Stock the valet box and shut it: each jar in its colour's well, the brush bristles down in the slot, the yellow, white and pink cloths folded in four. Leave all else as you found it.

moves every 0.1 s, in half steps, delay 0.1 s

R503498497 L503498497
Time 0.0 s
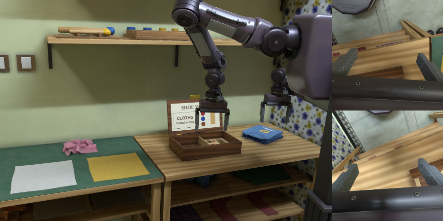C515 R632600604500600500400500494110e692577544 L552601568500600500400500494110e519481524

B503500505
B511499517
B522498533
B531498548
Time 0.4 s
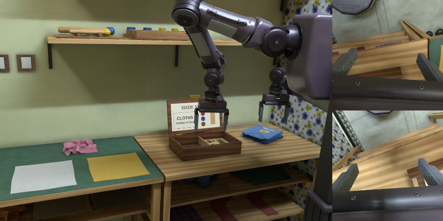C515 R629600605500600500400500491110e692577547 L551601567500600500400500491110e519481523

B539498559
R500502506 B544498565
B545499568
B543499567
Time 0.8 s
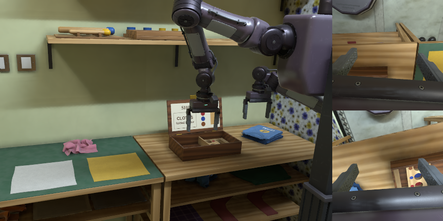C515 R611600619500600500404500473110e684577570 L541601567500600500404500473110e518481518

B539499560
B532498550
B523499536
B512499520
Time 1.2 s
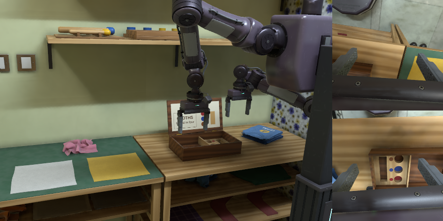C515 R592600627500600500410500456110e672577593 L532601564500600500410500456110e518481511

hold
B500500501
B501500502
B503500504
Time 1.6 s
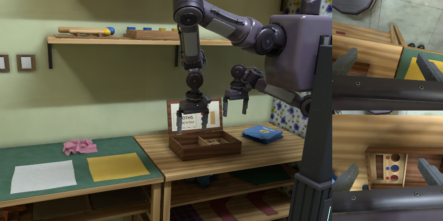C515 R590600627500600500411500454110e669577597 L532601562500600500411500454110e519480509

B504499505
B505499507
B506499508
B507500509
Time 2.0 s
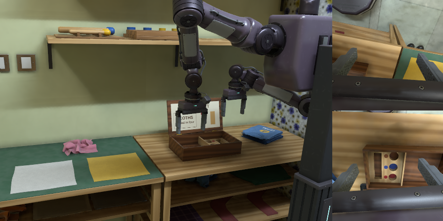C515 R587600629500600500412500453110e668577599 L530601562500600500412500453110e519481509

B507500511
B507499512
B508499513
B509499513
